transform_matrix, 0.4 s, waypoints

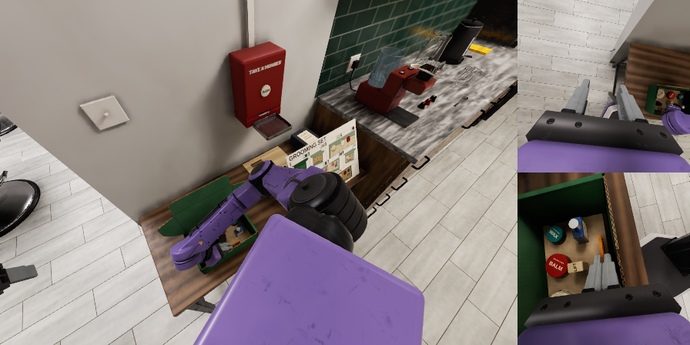R 313 -200 44, -24 -52 -82, -91 42 0, 5. L 578 148 365, 38 -19 -91, -43 -90 1, 50. Base. Head -59 53. Camera 89 -63 840, 31 -52 -80, -86 -51 0
right matrix: -0.348 -0.906 -0.240 0.313 -0.742 0.423 -0.520 -0.200 0.573 -0.003 -0.820 0.044; gripper: 0.005
left matrix: 0.820 -0.430 0.378 0.578 -0.388 -0.903 -0.185 0.148 0.421 0.005 -0.907 0.365; gripper: 0.050
base: 0.000 0.000 0.000
head: -1.030 0.920

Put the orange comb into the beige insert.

right matrix: -0.349 -0.906 -0.238 0.313 -0.743 0.422 -0.520 -0.201 0.572 -0.004 -0.820 0.043; gripper: 0.015
